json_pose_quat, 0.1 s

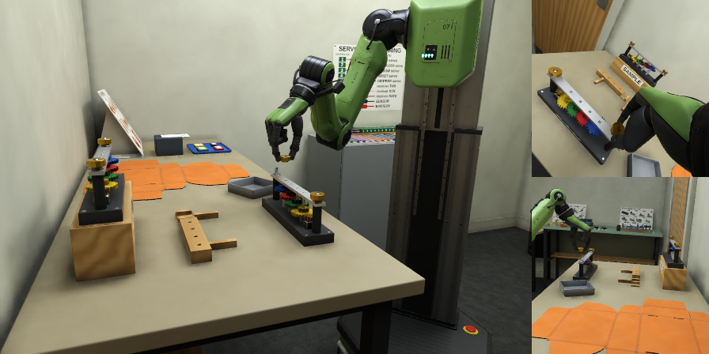R 518 -266 137, 1 1 -100, 90 -44 1, 13, tips 15 27 124, 15 65 126, 7 45 63, -10 43 56. Base. Camera 1329 148 312, -84 -48 -24, -50 87 0
{"arm": {"position": [0.518, -0.266, 0.137], "rotation": [0.001, 0.850, 0.527, 0.006], "gripper": 0.013, "thumb": [0.015, 0.027, 0.124], "index": [0.015, 0.065, 0.126], "middle": [0.007, 0.045, 0.063], "ring": [-0.010, 0.043, 0.056]}, "base": [0.000, 0.000, 0.000]}

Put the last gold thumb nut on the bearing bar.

{"arm": {"position": [0.509, -0.290, 0.128], "rotation": [-0.001, 0.874, 0.485, 0.002], "gripper": 0.000, "thumb": [0.016, 0.032, 0.123], "index": [0.016, 0.060, 0.124], "middle": [0.007, 0.045, 0.064], "ring": [-0.010, 0.042, 0.056]}}
